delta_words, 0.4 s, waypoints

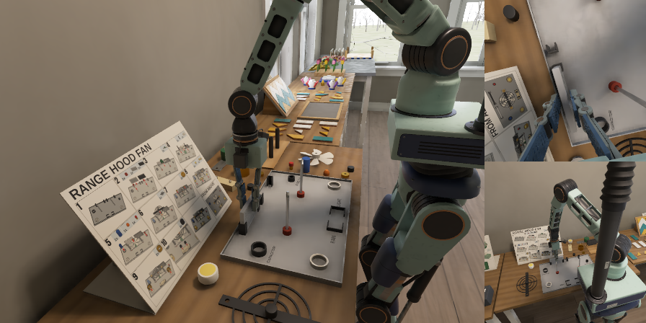R -5 462 698, 1 100 -1, 94 -1 -35, 22. Base. Camera 535, -2 44 90, 100 5 0

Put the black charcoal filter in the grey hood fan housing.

R up 70 away 8 tipaway 1 tipleft 1 open 1 B499500500
